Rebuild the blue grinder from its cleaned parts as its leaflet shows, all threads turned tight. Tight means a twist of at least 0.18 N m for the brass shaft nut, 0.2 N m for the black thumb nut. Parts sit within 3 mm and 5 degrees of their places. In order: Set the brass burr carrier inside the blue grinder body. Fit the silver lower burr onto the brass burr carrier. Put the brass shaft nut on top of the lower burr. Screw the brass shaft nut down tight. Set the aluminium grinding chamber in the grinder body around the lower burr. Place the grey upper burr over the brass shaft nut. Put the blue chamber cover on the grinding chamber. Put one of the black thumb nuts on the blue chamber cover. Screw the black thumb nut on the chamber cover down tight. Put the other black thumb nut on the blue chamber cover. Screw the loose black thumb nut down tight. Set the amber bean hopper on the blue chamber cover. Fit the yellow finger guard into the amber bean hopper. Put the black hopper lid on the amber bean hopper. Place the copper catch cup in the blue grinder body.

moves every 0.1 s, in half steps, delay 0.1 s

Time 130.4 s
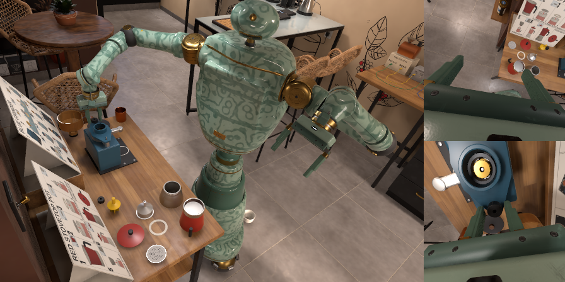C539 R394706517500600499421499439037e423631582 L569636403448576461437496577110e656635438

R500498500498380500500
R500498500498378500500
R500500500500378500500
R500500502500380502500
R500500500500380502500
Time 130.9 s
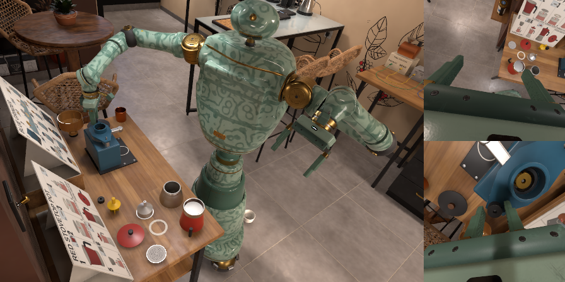C539 R394706517500600499519499402037e423631582 L569636403448576461437496577110e656635438

R500500502500380500500
R500498500500380500500
R500498500500380500500e497494496
R500500500500380500500
R500498500500378502500
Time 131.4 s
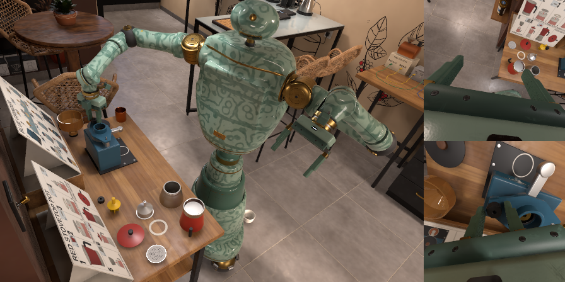C539 R394706517500600499596500473037e423631582 L569636403448576461437496577110e656635438

R502500502500378502500
R500500502500380500500
R500500500500380500500
R500500500498380500500
R500498500498380500500
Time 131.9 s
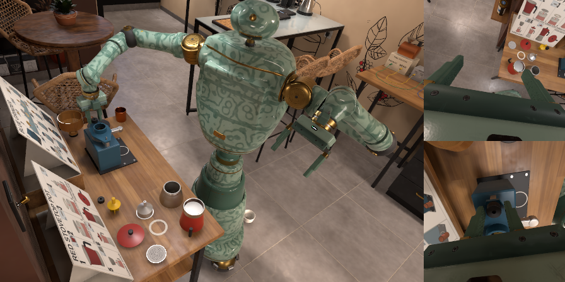C539 R394706517500600499567501574037e423632582 L569636403448576461437496577110e656635438

R500498500500380502500
R500500500500380502500
R500500500500378500500
R500498500500378500500
R500500502498380500500
